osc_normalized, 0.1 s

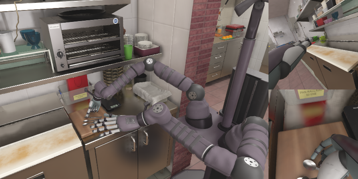R 654 -625 57, 60 22 -77, -35 -79 -50, 29, tips 15 12 140, 16 75 140, 7 36 77, -9 33 68, -22 32 61. L 639 -130 267, 31 -43 -85, -88 21 -43, 31, tips 61 -118 83, 27 -159 110, 4 -171 116, -18 -161 111, -41 -136 96. Camera 908 546 896, -42 -77 -48, -87 48 -1

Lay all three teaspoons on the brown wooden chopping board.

[-0.043, 0.027, 0.015, 0.000, 0.000, 0.000, 0.47, 0.000, 0.000, 0.000, 0.000, 0.000, 0.000, 0.000, 0.000, 0.000, 0.000, 0.000, 0.000, 0.000, 0.000, 0.000, 0.000, 0.000, 0.000, 0.000, 0.000, 0.000, 0.46, 0.000, 0.000, 0.000, 0.000, 0.000, 0.000, 0.000, 0.000, 0.000, 0.000, 0.000, 0.000, 0.000, 0.000, 0.000]
